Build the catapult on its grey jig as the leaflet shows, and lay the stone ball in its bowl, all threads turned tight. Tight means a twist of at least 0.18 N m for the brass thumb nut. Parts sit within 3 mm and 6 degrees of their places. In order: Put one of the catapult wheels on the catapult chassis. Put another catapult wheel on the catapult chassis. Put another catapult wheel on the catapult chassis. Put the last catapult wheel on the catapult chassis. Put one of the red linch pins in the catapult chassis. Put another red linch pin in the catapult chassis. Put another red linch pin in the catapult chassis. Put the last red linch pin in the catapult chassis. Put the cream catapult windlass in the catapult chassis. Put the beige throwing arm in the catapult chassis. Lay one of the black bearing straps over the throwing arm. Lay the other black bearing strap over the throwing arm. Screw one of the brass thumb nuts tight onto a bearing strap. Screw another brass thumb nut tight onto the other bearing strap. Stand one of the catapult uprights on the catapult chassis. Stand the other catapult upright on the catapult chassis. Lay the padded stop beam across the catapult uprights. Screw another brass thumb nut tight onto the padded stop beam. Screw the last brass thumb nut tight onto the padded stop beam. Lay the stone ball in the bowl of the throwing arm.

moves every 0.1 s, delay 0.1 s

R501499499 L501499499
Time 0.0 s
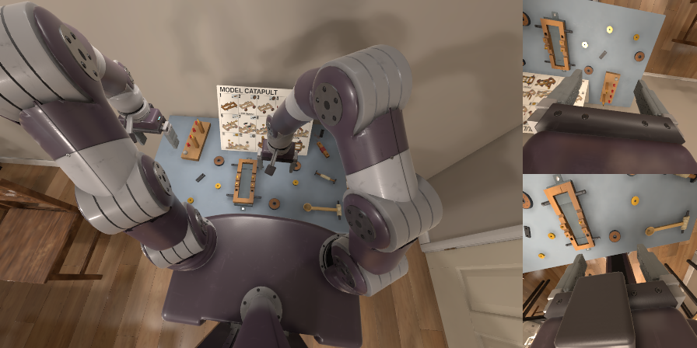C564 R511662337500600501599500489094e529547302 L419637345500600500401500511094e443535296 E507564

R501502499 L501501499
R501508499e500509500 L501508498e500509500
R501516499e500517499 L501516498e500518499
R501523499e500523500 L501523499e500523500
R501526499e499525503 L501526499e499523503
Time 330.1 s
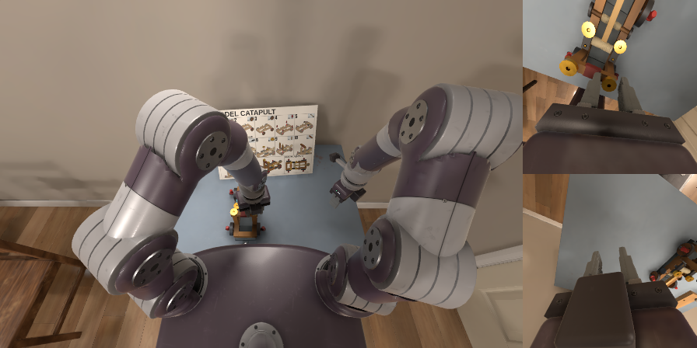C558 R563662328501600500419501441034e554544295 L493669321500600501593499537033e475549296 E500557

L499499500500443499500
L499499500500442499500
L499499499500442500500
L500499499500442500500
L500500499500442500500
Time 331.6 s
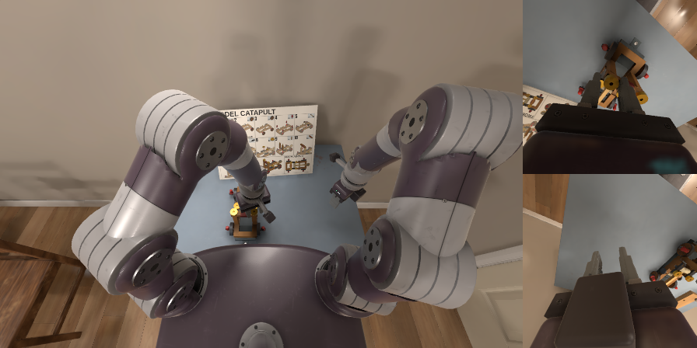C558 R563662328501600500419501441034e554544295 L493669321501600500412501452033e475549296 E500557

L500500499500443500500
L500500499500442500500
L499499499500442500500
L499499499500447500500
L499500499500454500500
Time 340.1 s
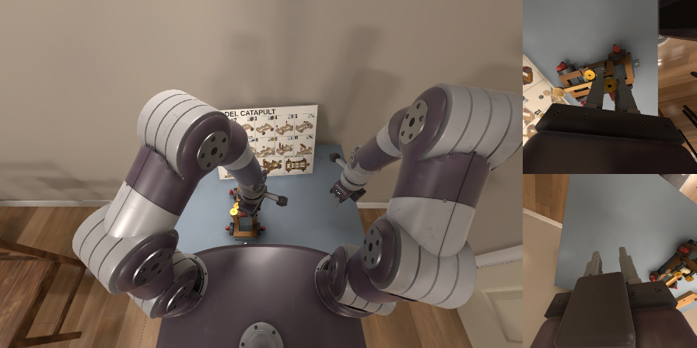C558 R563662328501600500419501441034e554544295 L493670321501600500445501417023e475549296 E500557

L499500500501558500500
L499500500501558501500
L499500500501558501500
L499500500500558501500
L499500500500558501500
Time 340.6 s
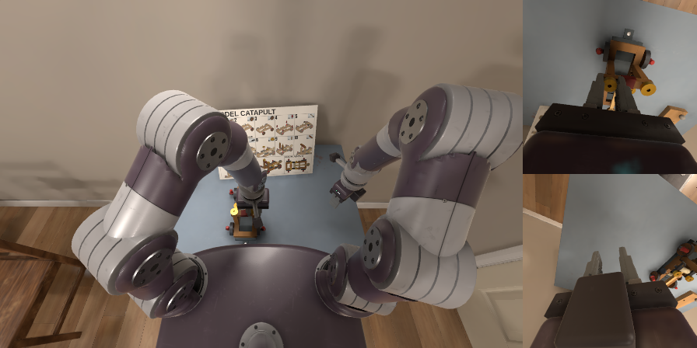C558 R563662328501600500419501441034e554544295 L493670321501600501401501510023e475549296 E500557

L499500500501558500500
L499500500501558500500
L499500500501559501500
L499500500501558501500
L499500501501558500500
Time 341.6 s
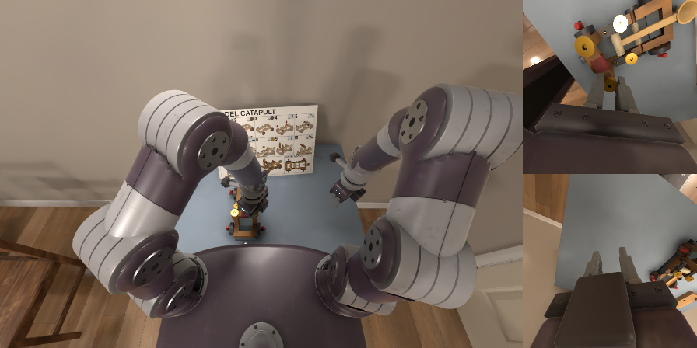C558 R563662328501600500419501441034e554544295 L493670321500600500566500575023e476549297 E500557

L499500500501558499500
L499500500501556499500
L500500500501552500500
L500500500501538500500
L499500500501518500500
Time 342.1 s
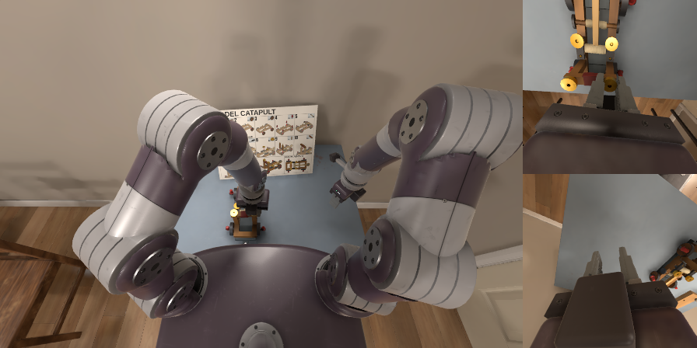C558 R563662328501600500419501441034e554544295 L493670321501600500598500481023e476549297 E500557

hold
hold
L499500500500500500510
hold
L499499500501497500500
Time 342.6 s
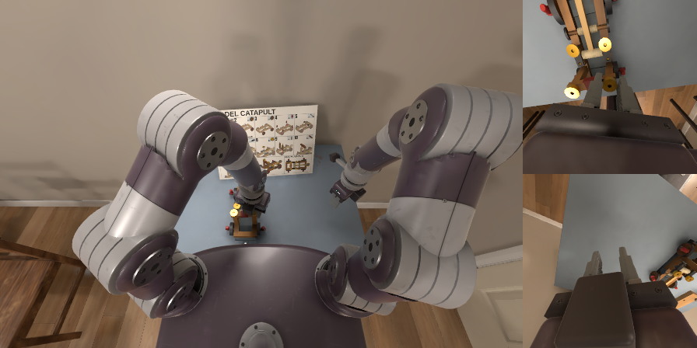C558 R563662328501600500419501441034e554544295 L493670321501600500594499466033e475549297 E500557

L500499499501480500500
L500499499500462500500
L499500499500450500500
L499500499500444500500
L500499499500442500500
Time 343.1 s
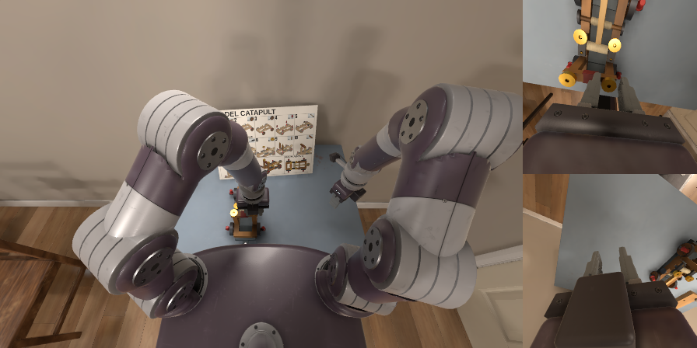C558 R563662328501600500419501441034e554544295 L493670321501600501599499514033e475549296 E500557

L500499499500443500500
L499499499500443500500
L499499499500442500500
L499500499500441499500
L500500499500443499500
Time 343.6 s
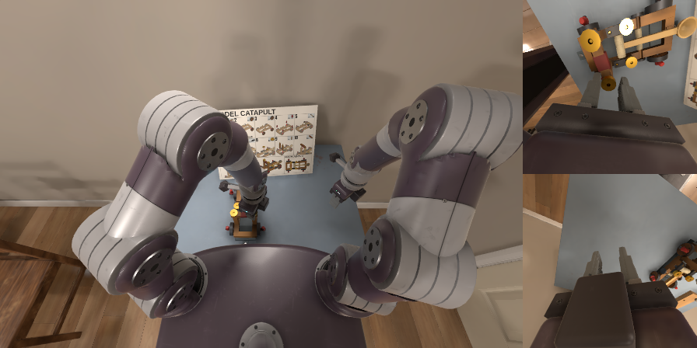C558 R563662328501600500419501441034e554544295 L493670321500600501534499594033e476549296 E500557

L499499500500443500500
L499499500499442500500
L500500499499442499500
L500500499500443500500
L499499499500442500500
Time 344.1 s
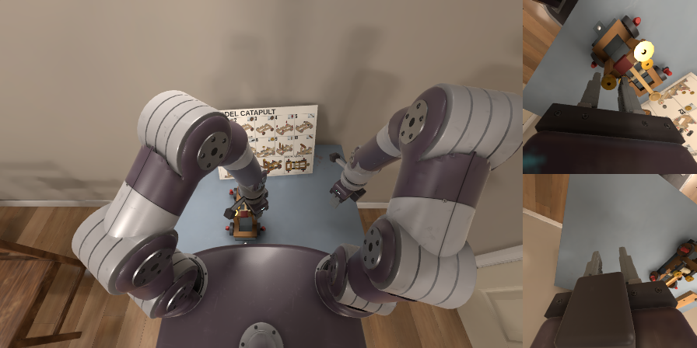C558 R563662328501600500419501441034e554544295 L493670321501600501432500574033e475550296 E500557

L499499499500442500500
L499499499500443500500
L500499499500442500500
L500499499500442499500
L499500499500442499500
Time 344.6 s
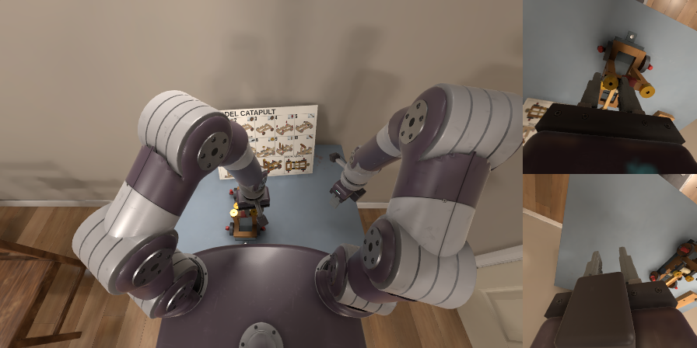C558 R563662328501600500419501441034e554544295 L493670321500600501403500474033e476550296 E500557

L499500499500442500500
L500499499500443500500
L500499499500442500500
L499499499500442500500
L499500499500447500500
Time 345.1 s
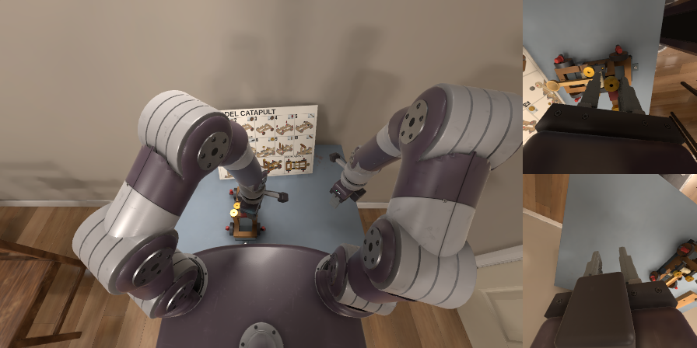C558 R563662328501600500419501441034e554544295 L493670321500600500478501402033e476550296 E500557

L499500499501454500500
L500499499501472500500
L500499499500490500467
hold
hold
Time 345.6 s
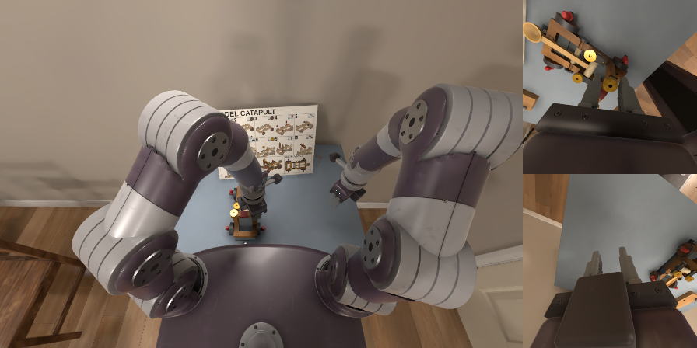C558 R563662328501600500419501441034e554544295 L493670321500600501543501410023e476550296 E500557

hold
L499500499500504500500
L499500499500519500500
L499500500500536500500
L499500500500546500500
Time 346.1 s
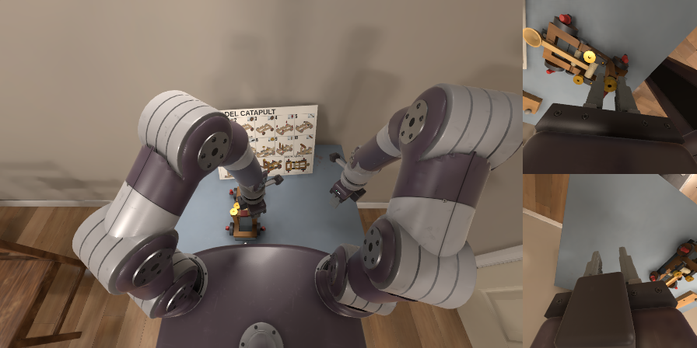C558 R563662328501600500419501441034e554544295 L493670321500600501531501405023e476550296 E500557

L499500500500551500500
L499500500501553500500
L499500500501554500500
L499500500501555500500
L499500500501554500500
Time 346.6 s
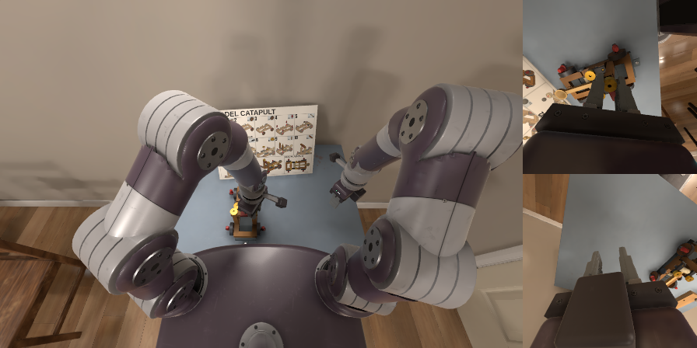C558 R563662328501600500419501441034e554544295 L493670321501600501441501419023e475550297 E500557

L499500500501553500500
L499500500501553501500
L500500500501554501500
L500500500500554501500
L499500500500554500500
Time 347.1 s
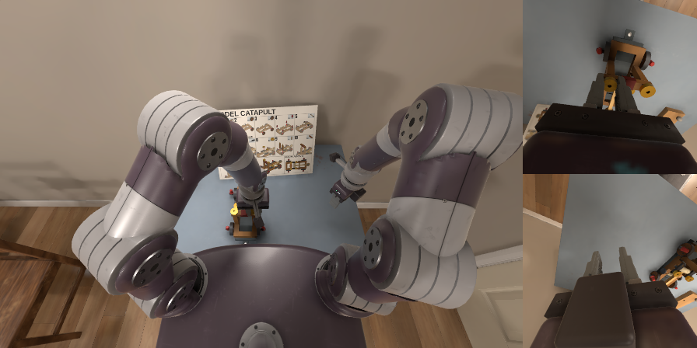C558 R563662328501600500419501441034e554544295 L493670321501600501400501507023e476549296 E500557

L499500500500554500500
L499500500501554501500
L499500500501554501500
L499500500501555500500
L499500500501554500500
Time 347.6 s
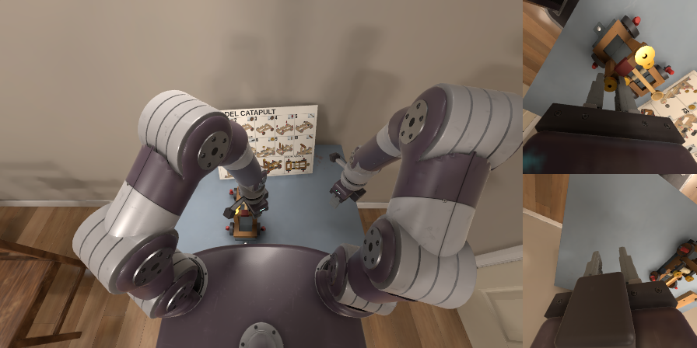C558 R563662328501600500419501441034e554544295 L493670321501600500452500588023e476550297 E500557

L499500500502554500500
L499500501502554500500
L499500501501554500500
L500500501501553500500
L500500500502550500500
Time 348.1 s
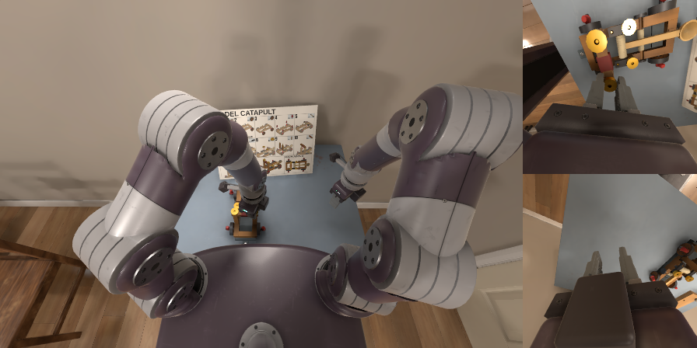C558 R563662328501600500419501441034e554544295 L493670321501600500550500587023e476550297 E500557

L499500500502544500500
L499500500501527499500
hold
hold
L500500499500501500500
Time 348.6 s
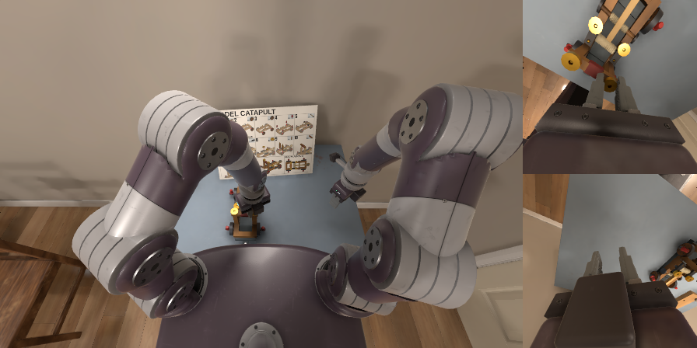C558 R563662328500600500419501441034e554544295 L493670321501600501590499543023e475550297 E500557

hold
hold
L500500499500515500500
L500500499500526500500
L499500500500520500500
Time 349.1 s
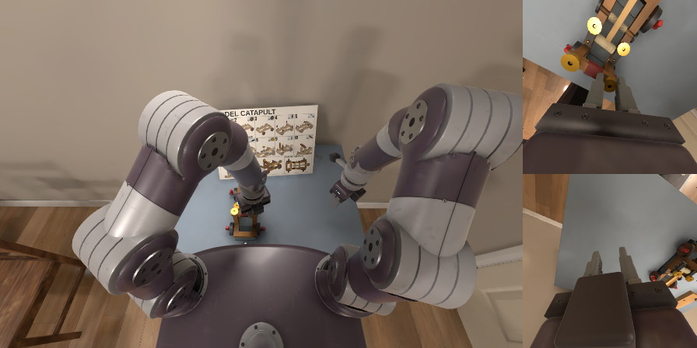C558 R563662328501600500419501441034e554544295 L493670321500600501593499536024e476550297 E500557

hold
L499500499501502500500
hold
L499500499500501500500
hold
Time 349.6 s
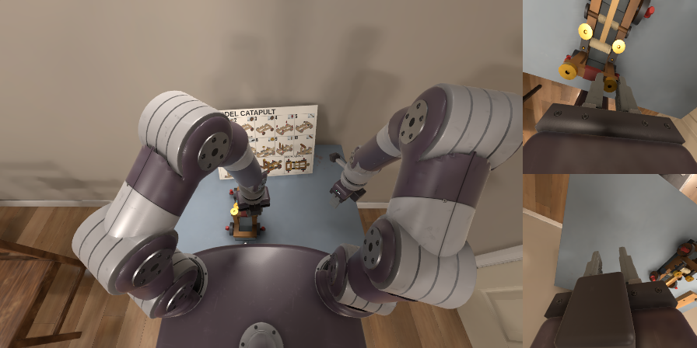C558 R563662328501600500419501441034e554544295 L493670321500600501598499520025e476550296 E500557

hold
L500500500500500500510
L500500499500500500509
hold
L499499499
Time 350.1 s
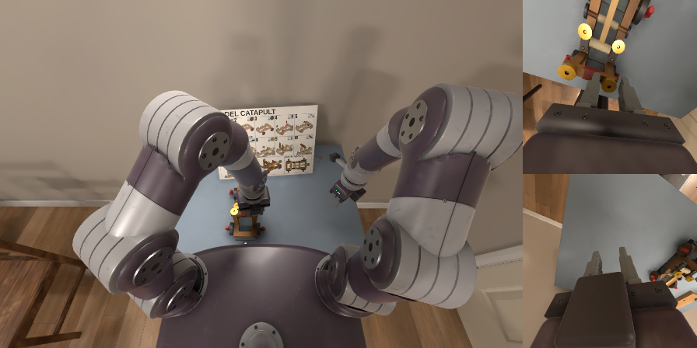C558 R563662328501600500419501441034e554544295 L493670321500600501598500519034e476550297 E500557

hold
hold
L499495499
L499491499
L500487499
L499485500500500500504
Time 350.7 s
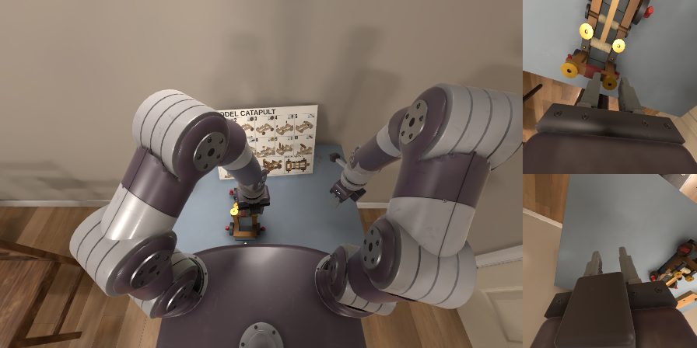C558 R563662328501600500419501441034e554544294 L493668321500600501598500519034e475549295 E500557

L491486503500498500500
L482488508500495500500
L468493516500491500500
L456497523500488500500
L449499526500486500500
